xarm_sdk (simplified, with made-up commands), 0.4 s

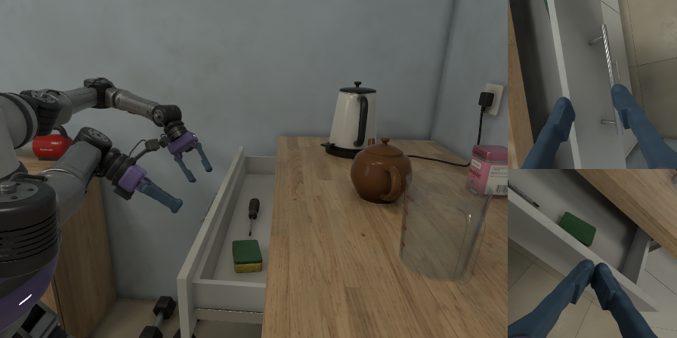R 466 79 927, 80 8 -60, 30 -92 27, 0. L 448 377 895, 55 -37 -75, -82 -8 -56, 44. Camera 695 -590 1248, -8 94 -33, 100 9 1
right.set_servo_cartesian([466.4, 79.3, 926.7, 156.0, -48.9, 36.6])
right.set_gripper_position(0)
left.set_servo_cartesian([447.6, 377.4, 895.3, -142.9, -20.7, -99.2])
left.set_gripper_position(378)

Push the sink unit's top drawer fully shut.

right.set_servo_cartesian([461.8, 98.3, 849.5, 153.1, -51.3, 34.2])
right.set_gripper_position(3)
left.set_servo_cartesian([428.3, 397.3, 847.8, -130.1, -13.6, -104.8])
